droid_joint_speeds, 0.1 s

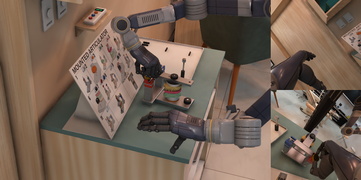R joints 11 80 -88 26 108 -110 -138, 541 -155 121, 0 0 -100, -91 41 0, 12, tips 17 27 106, 18 66 108, 6 43 73, -10 40 66, -22 39 59. L joints 10 39 49 101 45 -94 -56, 532 387 278, 65 -17 -74, -72 19 -67, 96, tips 15 12 123, 21 -106 124, 4 -106 125, -13 -107 122, -28 -104 102. Torso joints 560. Base. Camera 618 1324 1054, -2 -83 -56, -100 0 3

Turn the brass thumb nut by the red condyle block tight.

[0.05, -0.02, 0.07, 0.04, 0.04, 0.06, 0.24, 1.00, 0.000, 0.000, 0.000, 0.000, 0.000, 0.000, -0.008, 0.000, -0.012, 0.000, 0.000, 0.000, -0.001, 0.012, -0.004, 0.00, 0.00, 0.00, 0.00, 0.00, 0.00, 0.00, 0.00, 0.000, 0.000, 0.000, 0.000, 0.000, 0.000, 0.000, 0.000, 0.000, 0.000, 0.000, 0.000, 0.000, 0.000, 0.000, 0.000, 0.000, 0.000, 0.00]
